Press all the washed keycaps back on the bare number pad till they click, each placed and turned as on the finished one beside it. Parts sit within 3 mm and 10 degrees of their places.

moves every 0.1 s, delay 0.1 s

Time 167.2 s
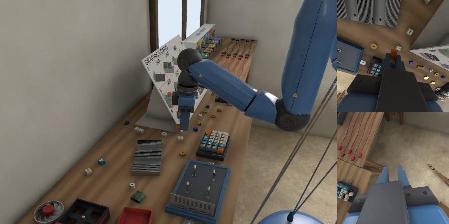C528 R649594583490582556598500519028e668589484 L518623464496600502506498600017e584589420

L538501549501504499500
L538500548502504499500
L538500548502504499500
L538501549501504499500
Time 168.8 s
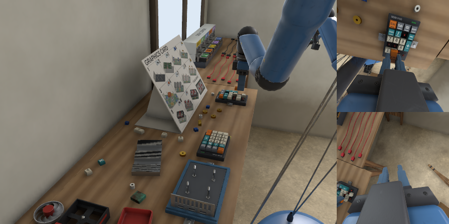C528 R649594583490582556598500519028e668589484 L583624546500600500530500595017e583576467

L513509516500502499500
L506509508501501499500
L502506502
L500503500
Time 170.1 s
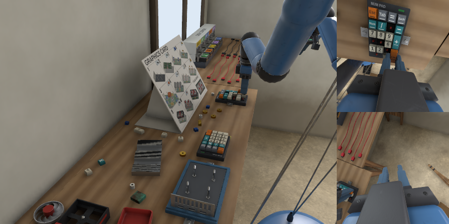C528 R649594583490583556598500519028e668589484 L586631551500600500532500595017e584574471

hold
hold
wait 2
L500497501
L501495504
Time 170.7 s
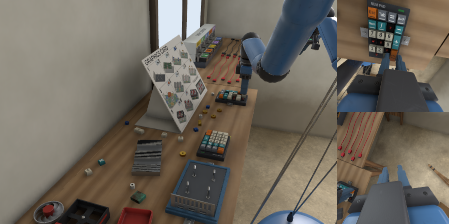C528 R649594583490582556598500519028e668589484 L586631551500600500532500595021e585574471

L501497508501500499500
L501500510502500499500
L500506507502500499500
L500512503
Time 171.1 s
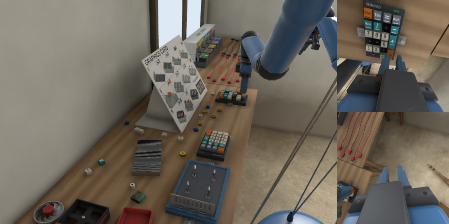C528 R649594583490583556598500519028e668589484 L587630554501600502532498595021e584572473

L500514500
L500518500
L500519500
hold
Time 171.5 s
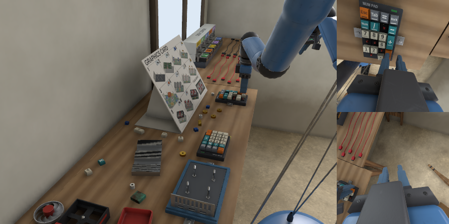C528 R650593582489582556598500519028e668589484 L587631554500600502532498595022e585571474

hold
hold
L498501499500500500500
L496485496499501500506
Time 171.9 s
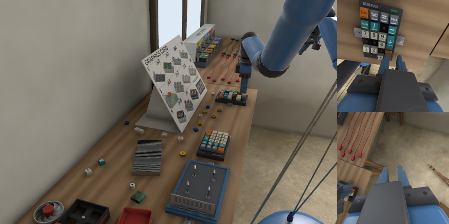C528 R650594582489582556598500519028e668589484 L587631554500600501532499595022e585571475

L487477489
L477480477500502500500
L469489466500504500500
L463495459500505500500
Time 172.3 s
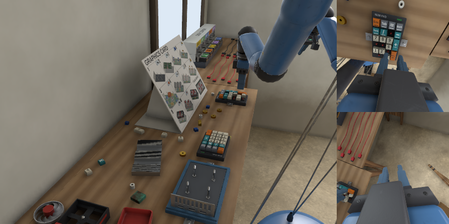C528 R649594584489583555598500519028e668589485 L581624549500600500534500594028e582575470

L460499455500505500500
L459501454500505500500
L459501453499505500500
L460500451500505501500
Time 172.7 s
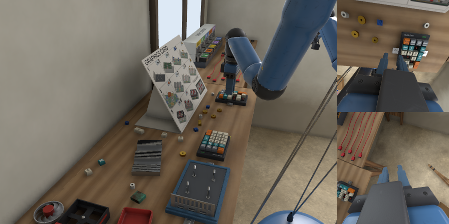C528 R649594583489583556598500519028e668589484 L562623527500600501542499591028e577584449

L459500450502505502500
L459500451504505502500
L459500451502505502500
L458500451500505502500
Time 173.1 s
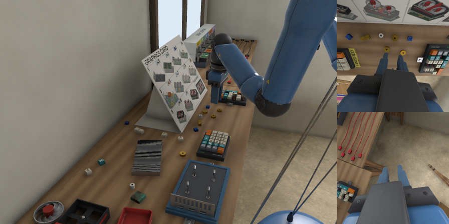C528 R649594583489582556598500519028e668589484 L544623505499600505549496587028e577588432

L458500452499505502500
L458501452498505502500
L457501452498505502500
L456500453499505502500
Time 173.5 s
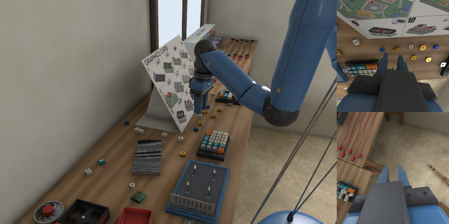C528 R649594583489583556598500519028e668589484 L526623484497600504556498583028e579589425

L455500454498505501500
L454500454498505501500
L452500456498505501500
L451500457498505501500
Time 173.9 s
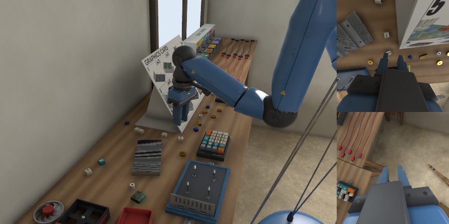C528 R649594583489582556598500519028e668589484 L506623463497600503562500578028e573588425

L450500459498505499500
L450500461497506497500
L447499463498506497500
L444499466499505499500
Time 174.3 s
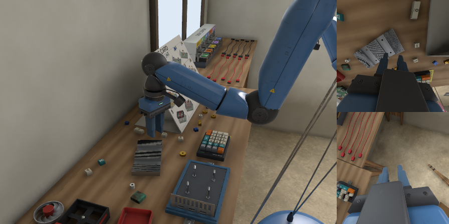C528 R649594583489582556598500519028e668589484 L485623446500600501569499573028e557585426

L442499470499505501500
L442500475499505501500
L446505481499505501500
L454511487500505501500
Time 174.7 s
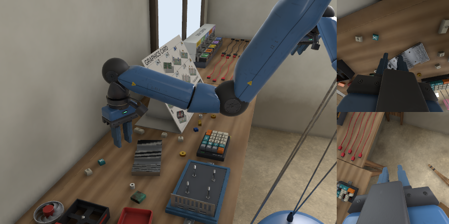C528 R649594583489582556598500519028e668589484 L460624433501600500574499567028e536575425

L469518493500504501500
L484521498500503501500
L494516500
L498510500
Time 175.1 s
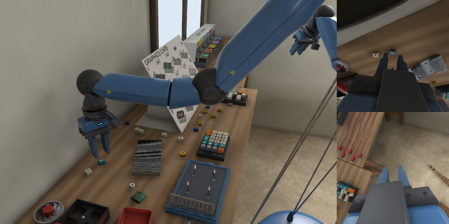C528 R649594583490582556598500519028e668589484 L449632430501600500578499563028e528570424

L499505500
hold
L500500500
hold
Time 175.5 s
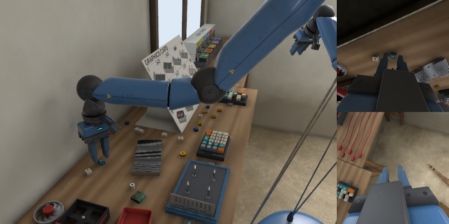C528 R649594583490582556598500519028e668589484 L448634430500600500578500563028e528570424

hold
hold
L501505501
L501511501
L501510501
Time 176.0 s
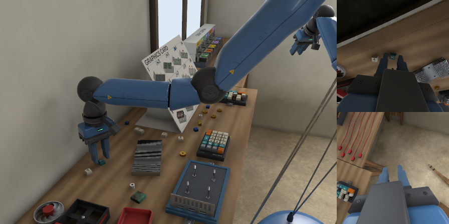C528 R649594583490582556598500519028e668589484 L448637431500600500578500563028e528570424

L500506500
L500503500
hold
hold
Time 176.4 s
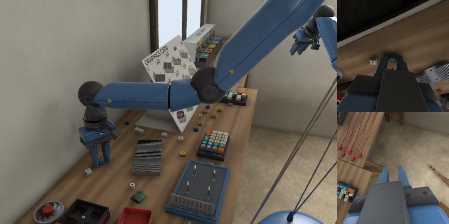C528 R649594583490582556598500519028e668589484 L448638431500600500578500563028e528570424

L500500500499500500485
hold
hold
hold
hold
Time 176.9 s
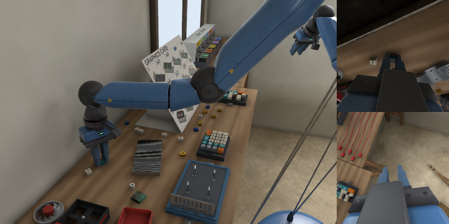C528 R649594583490582556598500519028e668589484 L448638431500600499578500563017e528570425

hold
L501499500500500500495
hold
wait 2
L500491500
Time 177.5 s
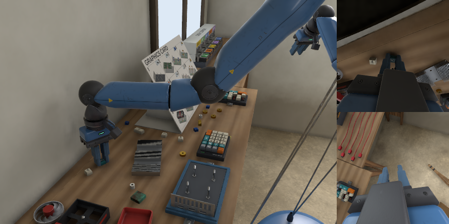C528 R649594583490582556598500519028e668589484 L449638431500600499578500563017e528570425

L501481500
L508473501500502500500
L517470503500504499500
L533476507500506499500
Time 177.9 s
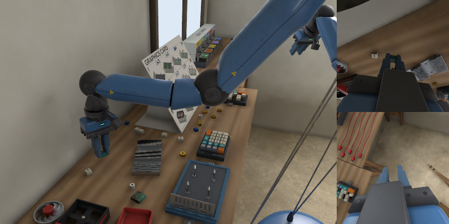C528 R649594583490582556598500519028e668589484 L452627431500600499580501561017e532573425

L547484512500509500500
L555492517500510500500
L557498521500509499500
L556501525501509501500
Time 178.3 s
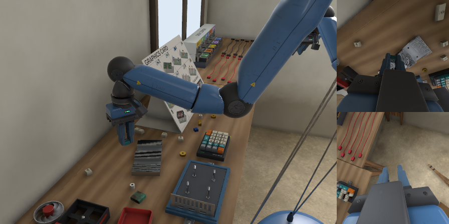C528 R649594583490583556598500519028e668589484 L471623437499600499586501551017e546581425

L554501528502510504500
L554501530501510503500
L553501533501509500500
L552501535501509499500
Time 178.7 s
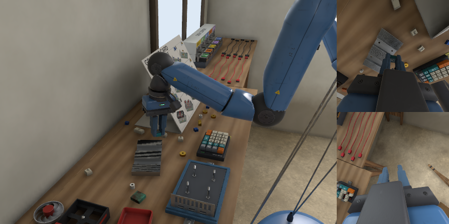C528 R649594583490582556598500519028e668589484 L495623450494600501593505538017e568588425

L550501537501510499500
L548501539501510499500
L547501541501509499500
L546501543501509499500
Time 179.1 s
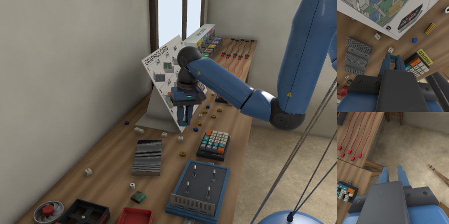C528 R649594583490582556598500519028e668589484 L517623467495600502597504524017e581589422

L544500544501510499500
L542500545501510498500
L541501547501509498500
L539501549501509499500
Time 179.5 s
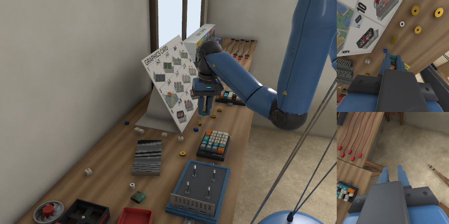C528 R649594583490582556598500519028e668589484 L535623487497600503599503510017e582589422

L537501551501510499500
L534500553501510499500
L533500553500509499500
L531500554498509498500
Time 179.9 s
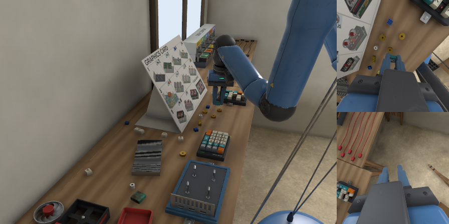C528 R649594583490582556598500519028e668589484 L553623512498600504600502494017e578587437

L528500555496510498500
L525500557497510499500
L522500557499509499500
L517502553500509499500
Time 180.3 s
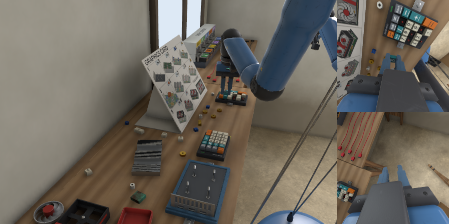C528 R649594583490583556598500519028e668589484 L564623536500600499598500479017e577580460

L512504545501509500500
L507506532501508500500
L503509520501505500500
L502509510501503500500
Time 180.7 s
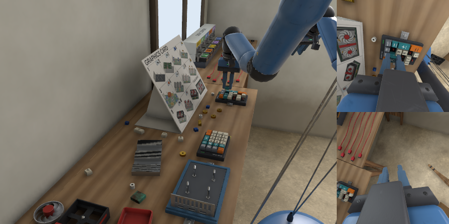C528 R649594583490583556598500519028e668589484 L567626551500600499595500469017e577572472

L501506503
L500503500
L500501500
hold
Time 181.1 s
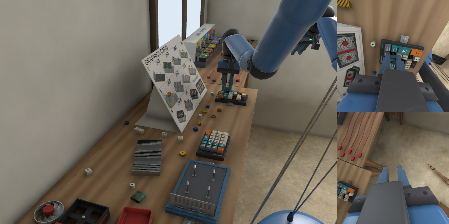C528 R649594583490582556598500519028e668589484 L567628552500600500595500467017e577572473

hold
L501504500
L501507500
L501507500
L501505500500500500510
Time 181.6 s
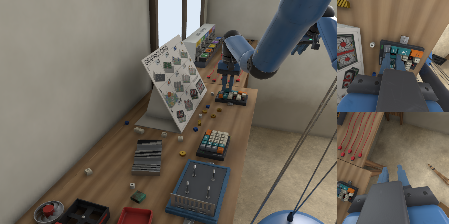C528 R649594583490583556598500519028e668589484 L567630552500600500595500467017e577572473

L500502500500500500504
L500500500
hold
hold
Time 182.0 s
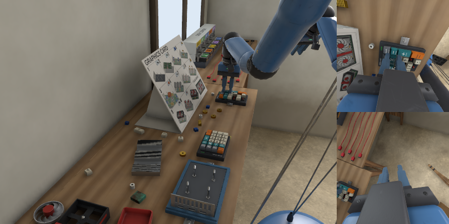C528 R649594583490582556598500519028e668589484 L567631552500600500595500467027e577572473

L499497500
L497495501
L492497503501500501500
L489500503501500502500
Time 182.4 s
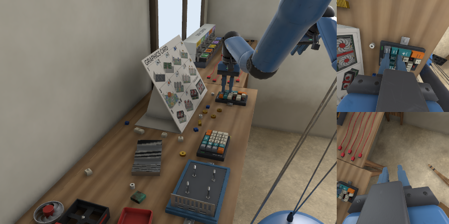C528 R649594583490582556598500519028e668589484 L566630553500600500595500467021e576571473

L493506502501500502500
L498512500
L500514499
L500518499
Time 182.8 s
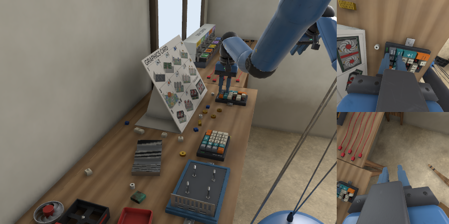C528 R649594583489582556598500519028e668589484 L564631554498600502595503467021e576571474

L500520499
hold
hold
L500502497499499499500
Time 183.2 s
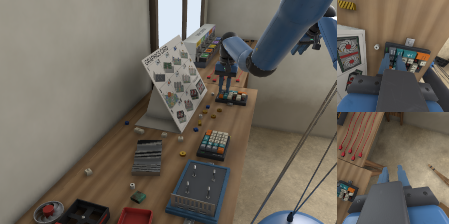C528 R650594582489582556598500519028e668589484 L564631554498600501595502467021e576570475

L500485493499499499507
L497477483500498500500
L494480468500496500500
L490488454500494500500
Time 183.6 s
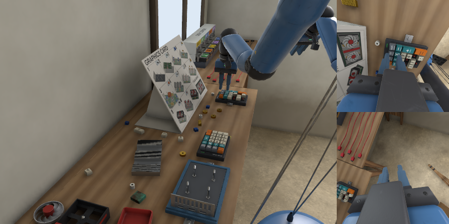C528 R649595584490583555598500519028e668589485 L563626550500600500595500469021e576573471

L487495447500492500500
L482499445500490500500
L479500446500490500500
L476501447502491501500
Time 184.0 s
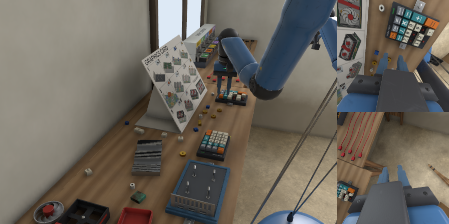C528 R649594583489582556598500519028e668589484 L557623525500600501598500482028e576585447

L474501448504491501500
L472500448503491501500
L470499448500491501500
L468500449499490501500
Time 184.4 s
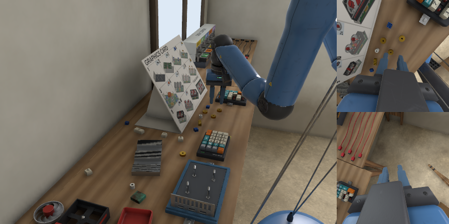C528 R649594583489582556598500519028e668589484 L545623502498600505600502496028e579589429

L466500451499490501500
L464500452499491501500
L463500453499491501500
L462500454499491501500
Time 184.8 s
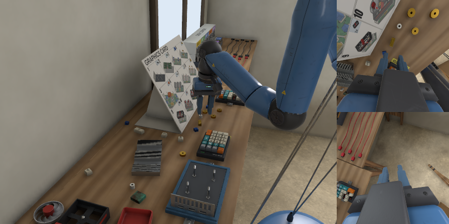C528 R649594583489583556598500519028e668589484 L532623483497600504600502509028e582589422

L460500455499490501500
L459500457499490501500
L457500458499491501500
L455500459498491501500
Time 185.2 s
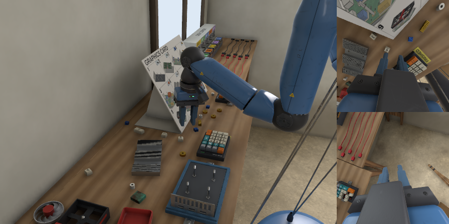C528 R649594583489582556598500519028e668589484 L515623463496600504597503523028e582589421

L454500461498490500500
L453500462499490500500
L452499463499491500500
L452499465499491498500
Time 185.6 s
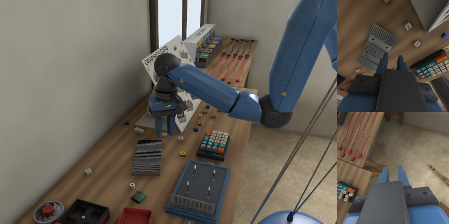C528 R649594583489583556598500519028e668589484 L493623443496600502592503539028e567588424

L451499467499491496500
L449499469499491497500
L447499471499490500500
L445499474499490501500
